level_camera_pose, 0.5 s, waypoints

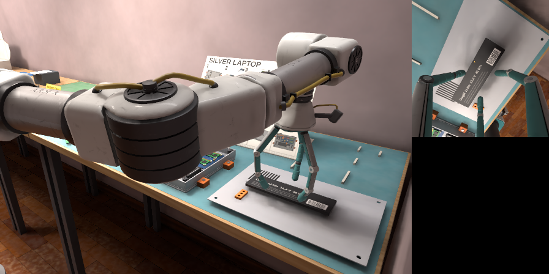R 182 365 582, 0 100 0, -60 0 -80, 82, tips 0 -49 200, 41 23 199, -40 23 199. Base. Camera 418, 0 39 92, 100 1 0
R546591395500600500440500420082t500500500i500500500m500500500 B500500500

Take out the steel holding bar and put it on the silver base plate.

R530587405500600500440500420036t500524468i479488468m521488469
